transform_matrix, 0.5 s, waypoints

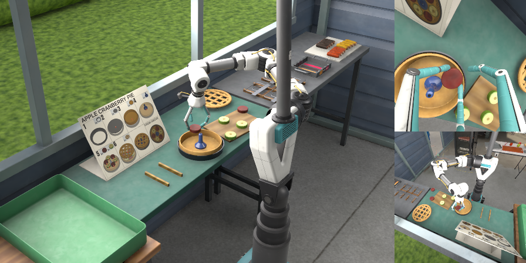R 574 -155 83, 23 -13 -96, -1 -99 13, 55, tips 0 -36 199, 25 15 198, -31 19 199. Base. Camera -767 1474 1355, 53 -66 -53, -78 -63 0
matrix: 0.973 -0.008 0.232 0.574 0.024 -0.991 -0.132 -0.155 0.231 0.134 -0.964 0.083; gripper: 0.055; thumb: 0.000 -0.036 0.199; index: 0.025 0.015 0.198; middle: -0.031 0.019 0.199
base: 0.000 0.000 0.000

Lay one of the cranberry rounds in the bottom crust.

matrix: 0.975 -0.003 0.223 0.572 0.027 -0.991 -0.129 -0.155 0.222 0.132 -0.966 0.074; gripper: 0.040; thumb: 0.000 -0.032 0.198; middle: -0.026 0.011 0.198
base: 0.000 0.001 0.000
